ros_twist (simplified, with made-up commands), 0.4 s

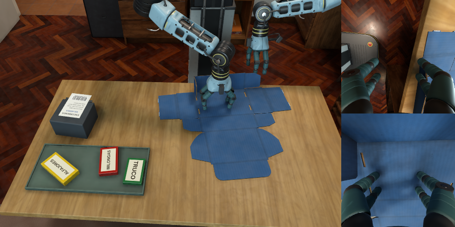R 478 -15 17, 0 0 -100, -9 100 0, 75, tips 19 -46 131, 19 46 131, -19 46 131, -19 -46 131. L 290 159 41, 26 3 -97, 96 10 26, 79, tips 19 47 131, 19 -47 131, -19 -47 131, -19 47 131. Base. Camera 1279 -147 802, -69 -4 -73, -3 100 -2

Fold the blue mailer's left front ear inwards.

right_twist: {linear: {x: 0.000, y: 0.000, z: 0.000}, angular: {x: 0.00, y: 0.00, z: 0.00}}
right_gripper: {position: 0.076}
right_thumb: {thumb_x: 0.000, thumb_y: 0.000, thumb_z: 0.000}
right_index: {index_x: 0.000, index_y: 0.000, index_z: 0.000}
right_middle: {middle_x: 0.000, middle_y: 0.000, middle_z: 0.000}
right_ring: {ring_x: 0.000, ring_y: 0.000, ring_z: 0.000}
left_twist: {linear: {x: 0.091, y: 0.016, z: -0.053}, angular: {x: 0.01, y: -0.14, z: 0.00}}
left_gripper: {position: 0.081}
left_thumb: {thumb_x: 0.000, thumb_y: 0.000, thumb_z: 0.000}
left_index: {index_x: 0.000, index_y: 0.000, index_z: 0.000}
left_middle: {middle_x: 0.000, middle_y: 0.000, middle_z: 0.000}
left_ring: {ring_x: 0.000, ring_y: 0.000, ring_z: 0.000}
cmd_vel: {linear: {x: 0.000, y: 0.000}, angular: {z: 0.000}}
